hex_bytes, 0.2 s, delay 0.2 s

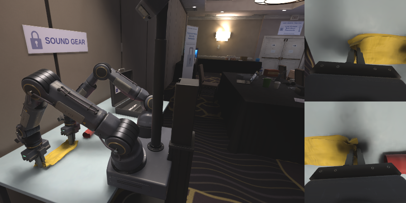R -490 601 863, -3 100 -8, 29 8 95, 10. L -552 601 664, 2 100 9, 29 -9 95, 7. Base. Camera 615, 1 33 94, 100 -4 0

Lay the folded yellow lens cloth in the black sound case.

8017FD784800800800FD5803811791800800800F0C800800800
